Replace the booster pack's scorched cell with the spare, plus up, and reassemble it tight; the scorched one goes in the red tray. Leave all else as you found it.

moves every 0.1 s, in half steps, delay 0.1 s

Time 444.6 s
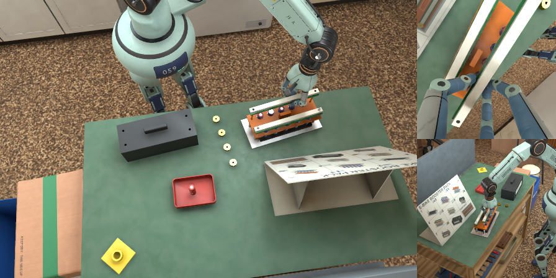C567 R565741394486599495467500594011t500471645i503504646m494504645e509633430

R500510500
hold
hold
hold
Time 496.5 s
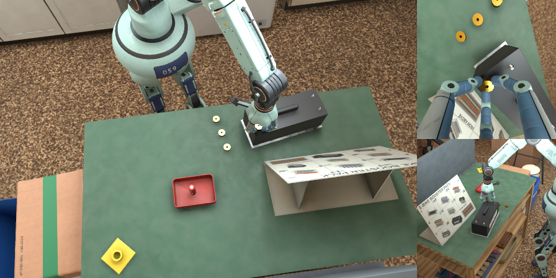C567 R535744367500600500582500558019t500483646i516509646m485508646e490626416

R499500502500604500500
R500498503500606500500
R500498503502606501500
R502500501502604501500
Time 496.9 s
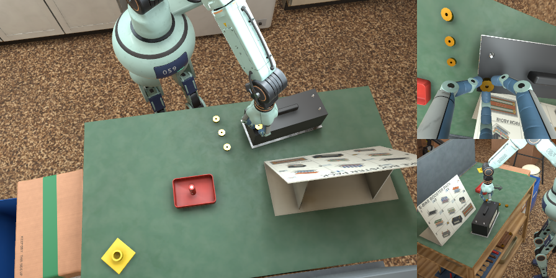C567 R535744367500600500596500472019t500483646i516509646m485508646e490626416

R502500501500604500500
R502498501500604500500
R502498501500608500500
R502500501500606500500i479490488m519489489
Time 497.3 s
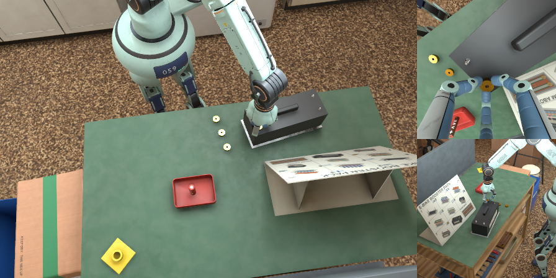C567 R535744367500600500546500411019t500483646i516508646m485508646e490626416

R502500501500604500500
R501500498500606500500
R501500498500608500500
R501500498500606500500
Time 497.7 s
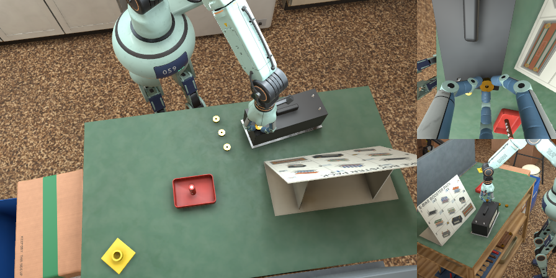C567 R535744367499600500468500405019t500483646i516508646m485508646e490626416

R501500498500604500500
R501500498500604500500
R501500498500606500500
R500500497500606500500
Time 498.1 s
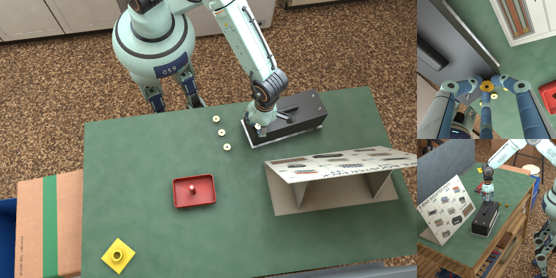C567 R535744367500600500414500449019t500483646i516508646m485508646e490626416

R500500497500606500500
R498500499500582500500
R498500499500540500500
Ri479491488m518489489
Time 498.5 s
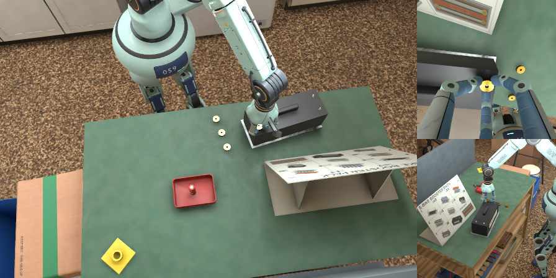C567 R536744367500600500401500513019t500483646i516508646m485508646e490626416

hold
hold
Rt500508497i489495495m510494496
Rt500499500i500499500m501500500
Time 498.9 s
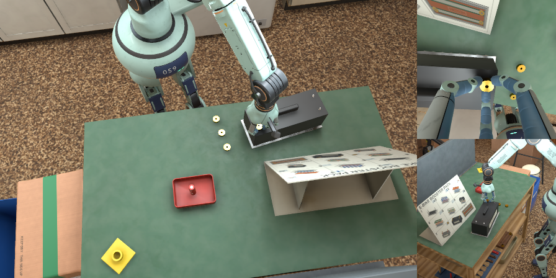C567 R536744367500600500401500514019t500483646i516509646m485508646e490626416

Rt500498500i502501500m498501500
R498500499t500496500i504502500m497502500
Rt500492500i507505500m493505500
Rt500491499m492506499
Rt500494500m495504500
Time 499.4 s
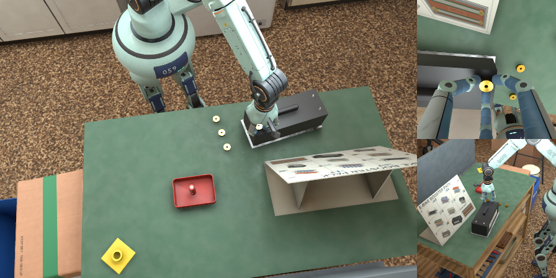C567 R535744367500600500401500514028t500478647i520510646m481510647e490626416

Rt500498500i501502500
hold
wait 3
R500492500
R500480500
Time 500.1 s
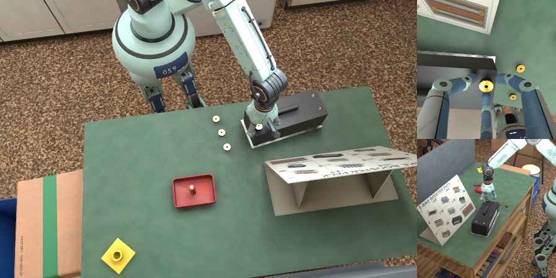C567 R535744367500600500401500514039t500472646i524514646m476514647e490626416

R500466500500488500500
R497454500500464500500
R482458504500444500500
R460474507500430500500
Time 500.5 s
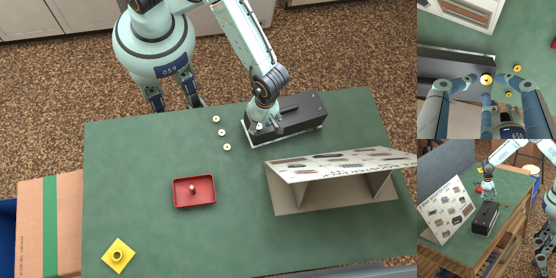C567 R535737367500600500400500501039t500472646i524514646m476514647e488623418

R434490511500418500500
R418498514500406500500
R415506517500398500500
R424514516500396500500
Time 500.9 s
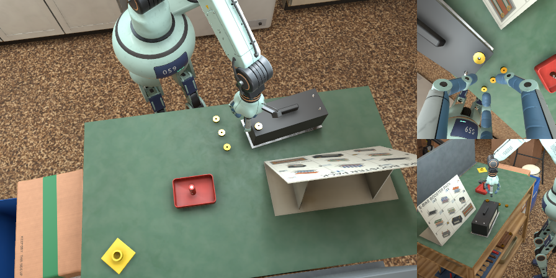C567 R522733370500600500418500443039t500472646i524514646m476514647e479616422

R436528512499396502500
R451544509499396502500
R468560506500396503500
R483574502499398502500
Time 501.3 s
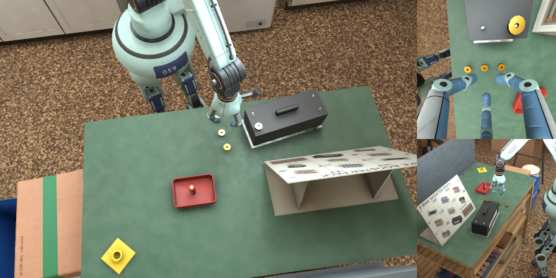C567 R507741373500600500494500400039t500472646i524514646m476514647e475615420

R493578502500404500500
R497574500500412500500
R500558500500432500500
R500538500500458500500
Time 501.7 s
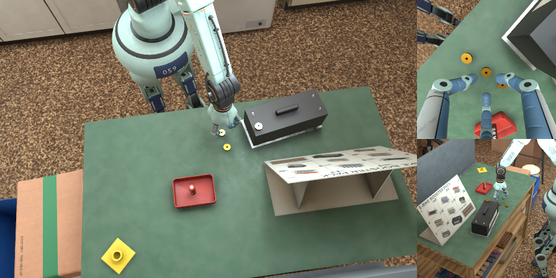C567 R505756373500600500555500416039t500472646i524514646m476514647e479622414

R499520502498476499500
R500508500
hold
R500500500
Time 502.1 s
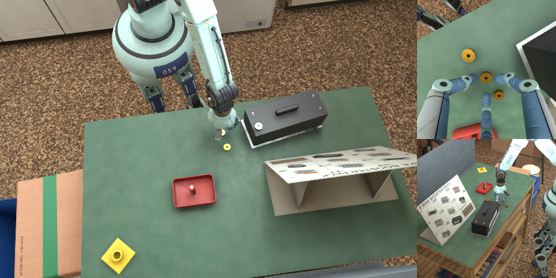C567 R505762373500600500572500430039t500472646i524514646m476514647e481625411

hold
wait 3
R500508500
R500518500
R498524499
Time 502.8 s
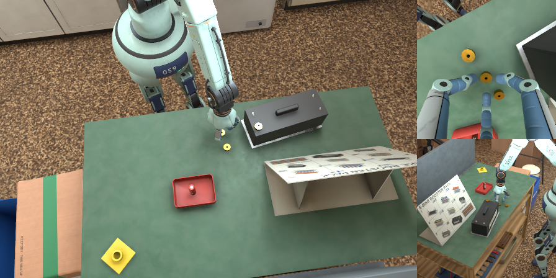C567 R505763373500600500571500430039t500472646i524514646m476514647e481626410

R498526499
R500524500t500504499i496497499m505497499
R500518500t500503500i498498500m502499500
R499512502t500504499i496497499m505497498
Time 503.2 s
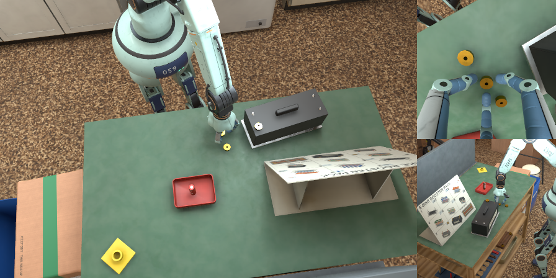C567 R505768373500600500571500430036t500474646i522513646m478513646e483629407

Rt500499500i501500500m500501500
Rt500499501i501500501m500500501
Rt500503501i497499501m502499501
Ri497499501
